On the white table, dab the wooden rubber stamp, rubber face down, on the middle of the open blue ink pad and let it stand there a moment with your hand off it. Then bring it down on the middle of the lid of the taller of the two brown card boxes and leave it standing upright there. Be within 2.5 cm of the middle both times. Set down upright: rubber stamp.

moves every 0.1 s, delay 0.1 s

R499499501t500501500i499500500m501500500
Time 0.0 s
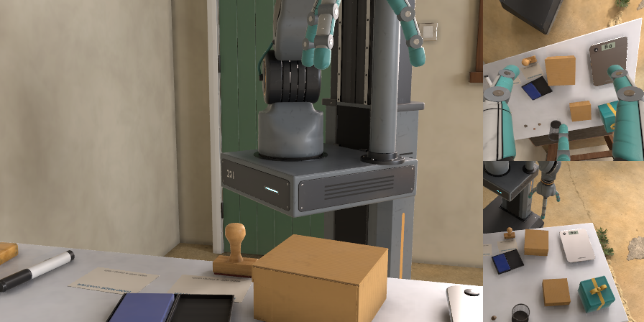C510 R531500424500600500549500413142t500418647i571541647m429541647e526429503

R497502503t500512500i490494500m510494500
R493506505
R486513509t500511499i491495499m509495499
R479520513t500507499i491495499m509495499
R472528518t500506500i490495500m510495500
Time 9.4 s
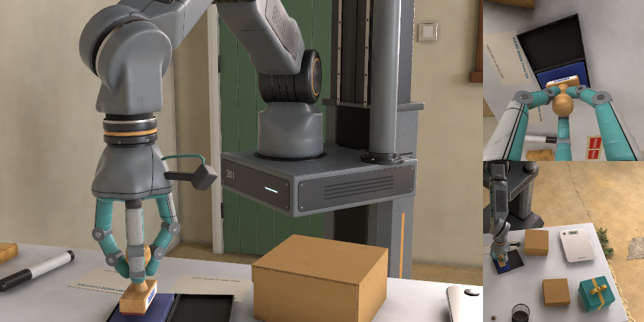C510 R467560408500600500424500435010t500486645i511507645m489507645e492466476

R500507501
R501506501
R501507501
R500499501
R500498501
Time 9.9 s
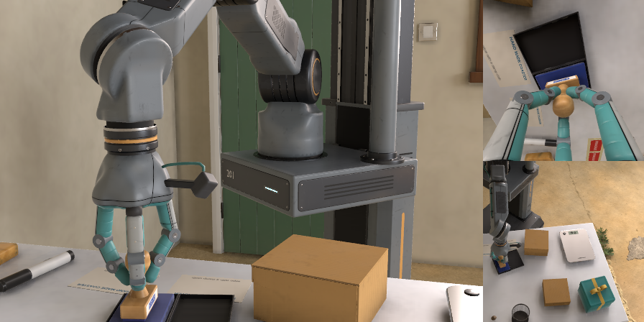C510 R467563408500600500424500435010t500487645i511507645m489507645e492467475

hold
hold
hold
hold
R500498501t500506497i493496496m506495496
Rt500501499i498499499m502499499
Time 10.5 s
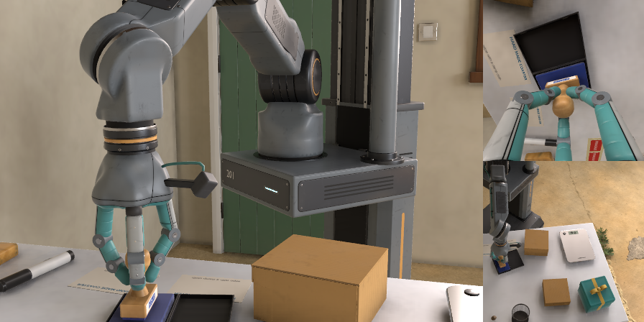C510 R467562408500600500424500435010t500487645i511507645m489507645e492467475

R500497501t500498500i501501500m499501500
Rt500497500i503502500m497502500
R500496501t500494500i506503500m494504500
Rt500486501i513507501m487507501
R500497501
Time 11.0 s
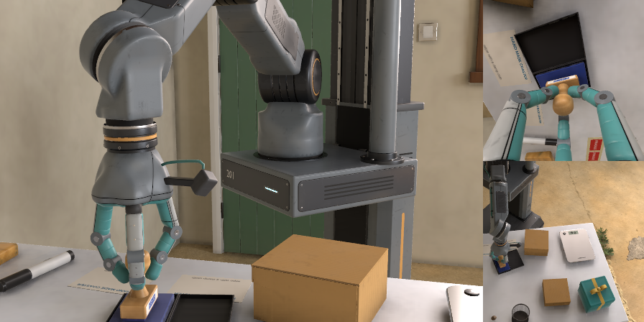C510 R467562408500600500424500435020t500481645i515509645m485509645e492467476

R500496501
R500492501
R501487501
R501478501
R500472501
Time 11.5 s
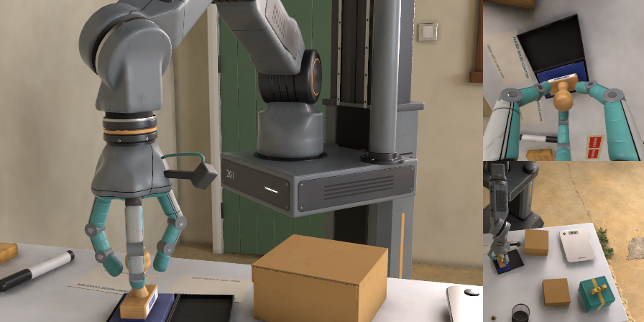C510 R467559408500600500424500435043t500470646i525515646m475515646e493466476

R500472501
R500478502
R500486501
R500492501
hold
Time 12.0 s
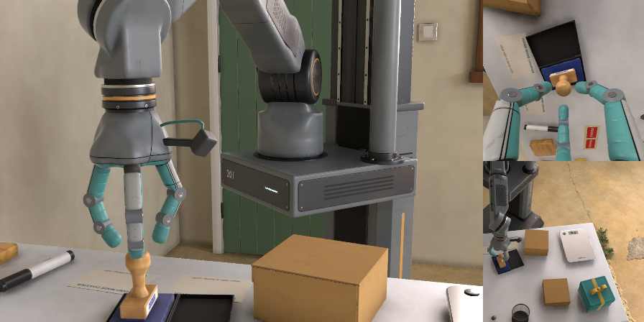C510 R467550408500600500424500435043t500470646i525515646m475515646e493462478

hold
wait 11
R500503501
R500508501
R500517501
R500522501
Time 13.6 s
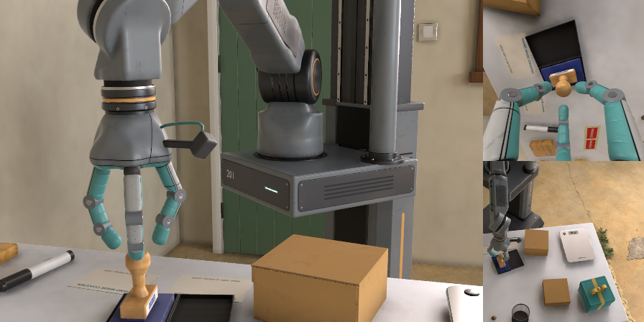C510 R467552408500600500424500435043t500470646i525515646m475515646e493463478

R501524501
R501522501
R501517501
R500512501
hold
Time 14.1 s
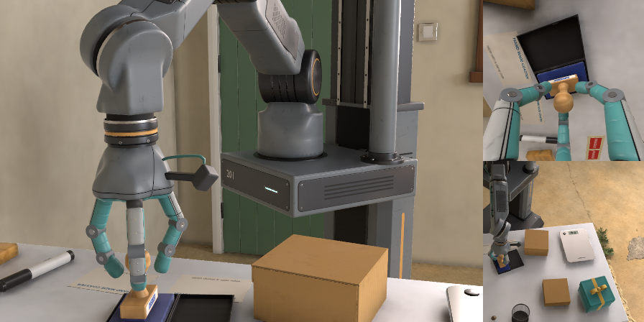C510 R468561408500600500424500435043t500470646i525515646m475515646e493466476

hold
hold
hold
Rt500506500i495497500m505497500
Rt500512500i490494500m510494500
Rt500512500i490494500m510494500
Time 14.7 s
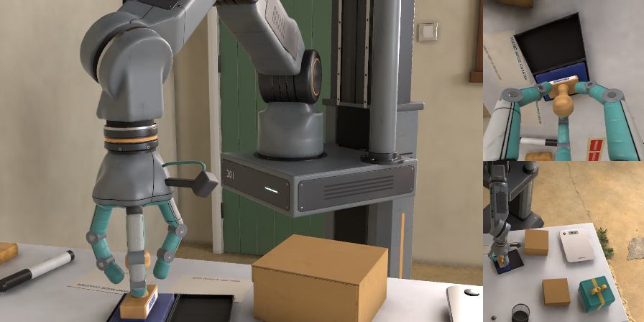C510 R468562408500600500424500435038t500473647i523514646m476514647e492467475

Rt500511500i490494500m511494500
Rt500503499i497498499m504498499
Rt500506497i492495496m508495496
Rt500501499i498499499m502499499
Rt500505498i494496497m506496497
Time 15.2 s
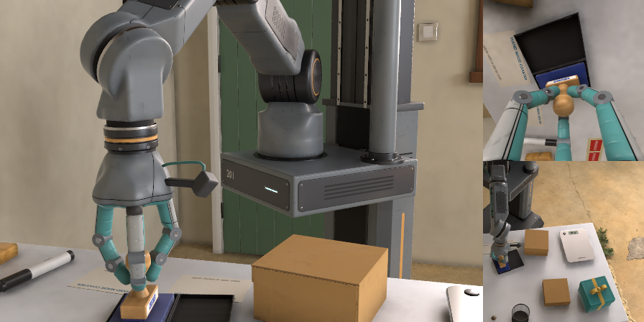C510 R468562408500600500424500435013t500485645i512507645m488507645e492467475

Rt500509497i490494495m510494495
Rt500510496i488493494m513493493
hold
hold
R500492501m511493494
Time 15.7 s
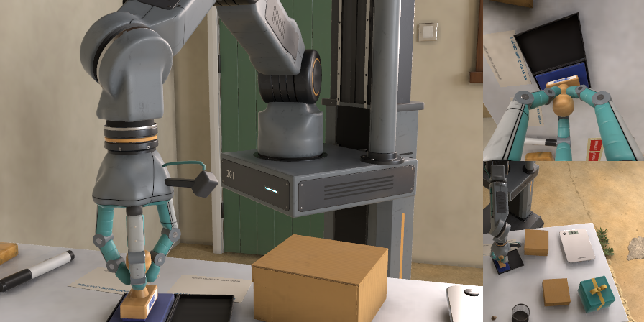C510 R468562408500600500424500435010t500487646i511507645m489507645e492467475

R500484501
R501472501
R502463501
R509453502
R518449504
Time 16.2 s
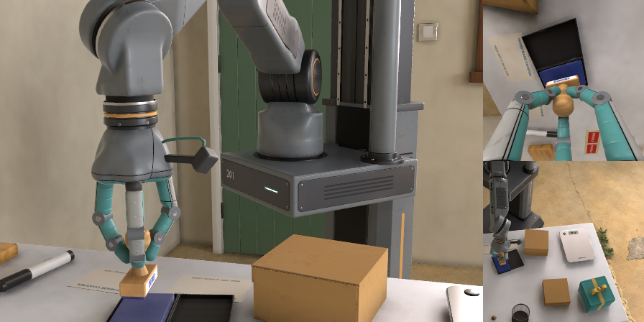C510 R468554408500600500424500435010t500487646i511507645m489507645e493464477

R533452505
R545462507
R556476508
R561487509
R564494509
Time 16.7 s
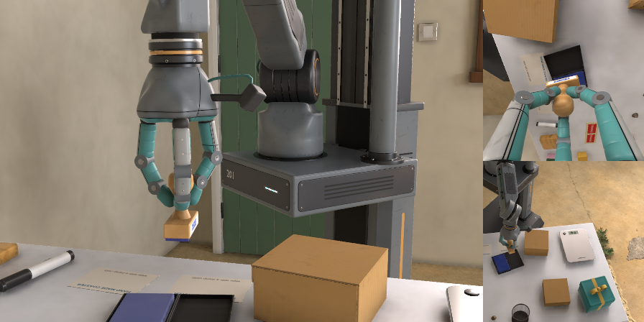C510 R483538410500600500424500435010t500487646i511507645m489507645e501452482

R565497509
R564499509
R563501509
R558504509
R552509508
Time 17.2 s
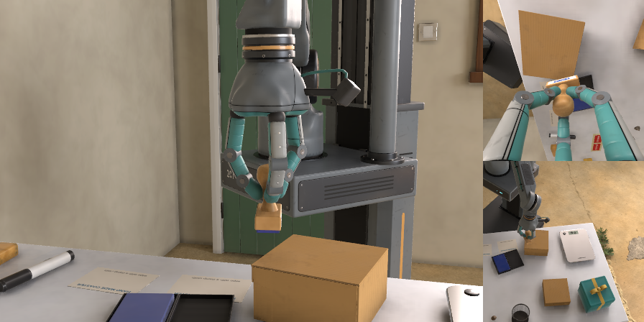C510 R509538414500600500424500435010t500487646i511507645m489507645e515444486

R539514506
R527518505
R515517503
R508514502
hold
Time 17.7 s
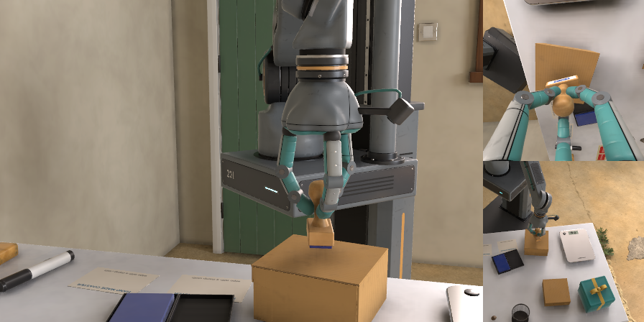C510 R522544416500600500424500435010t500487646i511507645m489507645e522444486

hold
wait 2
R499500501
R499502501
R499504501
R500505501
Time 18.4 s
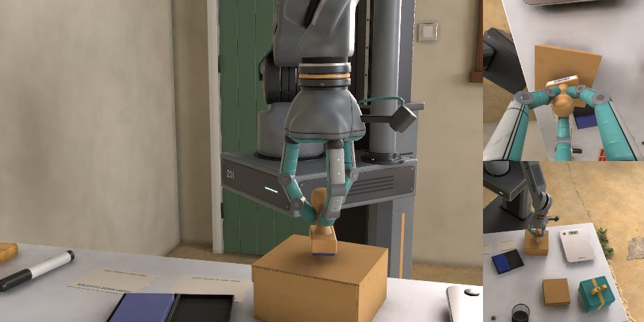C510 R523546416500600500424500435010t500487646i511507645m489507645e523445485

R500506501
R500506501
R500507501
R500506501
R500499501
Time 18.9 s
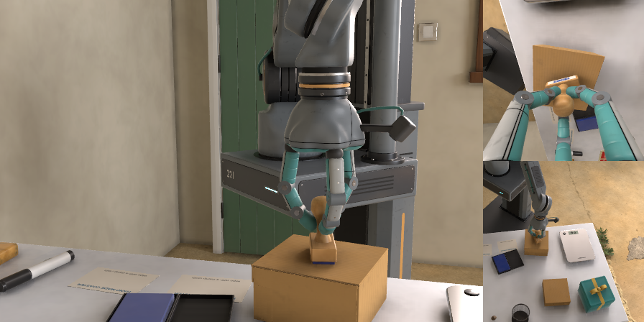C510 R523549416500600500424500435010t500487646i511507645m489507645e523446484

hold
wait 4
R499498501i491494495m509494495
Rt500503498i496497498m504497498
R499497501t500499500i501500500m499500500
Rt500497500i502501500m498501500
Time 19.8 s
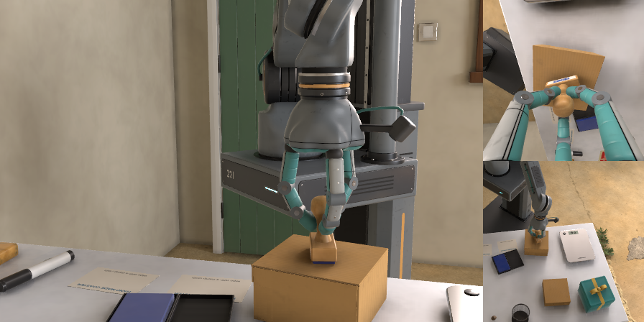C510 R523549416500600500424500435011t500486646i512507645m489507646e523446484

R500497500t500496500i504503500m496503500
R500497500t500486500i513508500m487508500
R500497501i512507501
R500496501m490505501
R500493501
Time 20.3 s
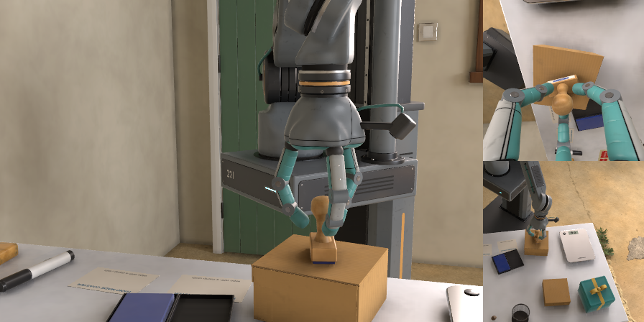C510 R523548416500600500424500435038t500472646i523514646m477513646e523446484

R500488501t500499501
R499479501
R499470501i501500500
R499459502
R500451505
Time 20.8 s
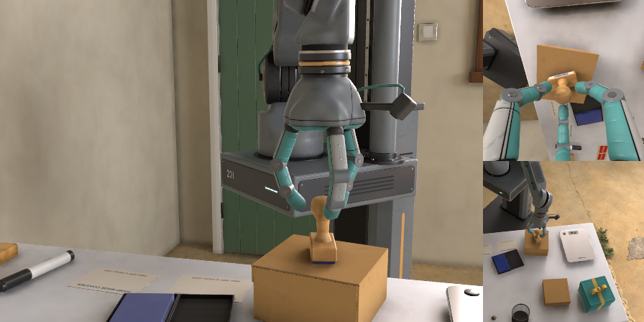C510 R523541416500600500424500435043t500470647i525515646m475514646e523443486

R500449511
R500452518
R500460523
R500468524
R500477520
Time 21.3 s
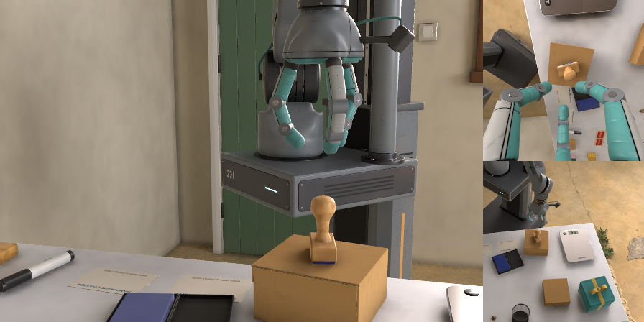C510 R523523421500600499424500435043t500471647i526515646m475514646e523435495

R500484515
R500491509
R500495505
hold
hold
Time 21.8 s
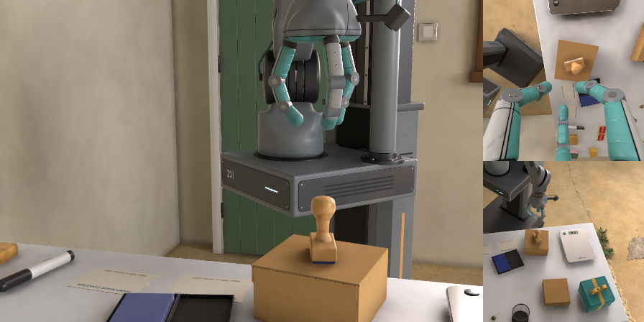C510 R523517426500600500424500435043t500471647i526515646m475514646e523430501

hold
hold
hold
hold
hold
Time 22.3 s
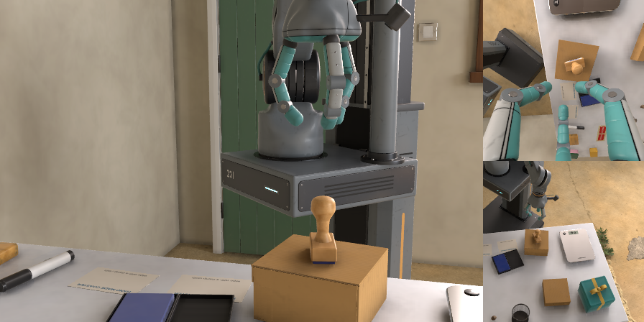C510 R523517426500600500424500435043t500471647i526515646m475514646e523430501

hold
hold
hold
hold
hold
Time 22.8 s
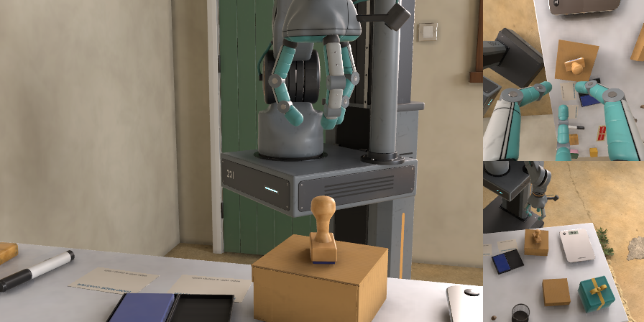C510 R523517426500600500424500435043t500471647i526515646m475514646e523430501

done
